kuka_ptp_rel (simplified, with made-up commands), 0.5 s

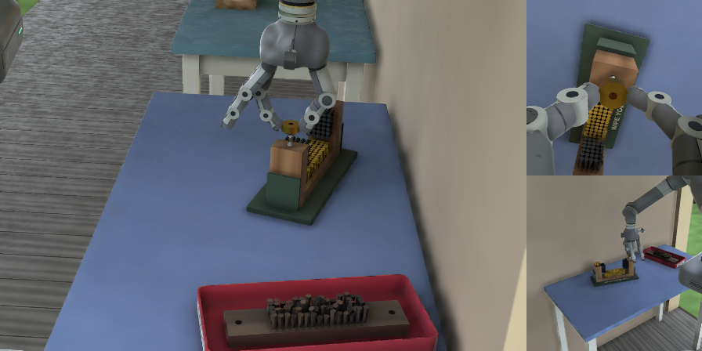R joints 38 50 50 100 -64 62 -148, 619 -17 173, 0 1 -100, -96 28 0, 25, tips 0 -26 175, 30 101 174, 0 21 178, -30 103 174. Torso joints 851. Camera 414 -1291 729, 11 88 -46, 99 -11 4

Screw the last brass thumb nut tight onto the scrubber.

PTP_REL {A1 -0.81, A2 1.63, A3 -1.38, A4 -0.02, A5 -0.91, A6 -1.85, A7 1.41}
GRIP(9.8)
